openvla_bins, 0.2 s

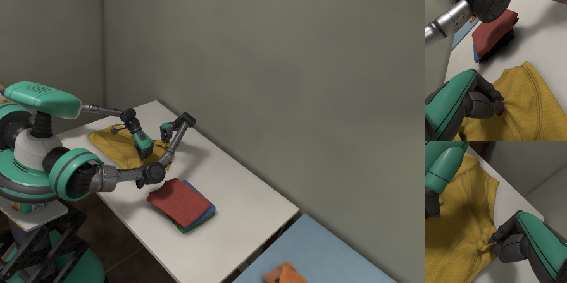R -247 -5 1759, -21 76 62, -77 -52 38, 0, tips 12 39 124, 22 49 125, 3 51 126, -13 47 121, -28 49 109. L -344 77 1654, -11 74 67, -78 -48 39, 0, tips 16 -39 125, 21 -52 126, 4 -46 125, -13 -47 121, -28 -49 109. Base. Camera 1197, 18 -77 -61

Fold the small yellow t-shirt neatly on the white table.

128 128 128 128 128 128 0 128 128 128 128 128 128 128 128 128 128 128 128 128 128 128 128 125 125 128 128 128 0 128 128 128 128 128 128 128 128 128 128 128 128 128 128 128 128 128 128
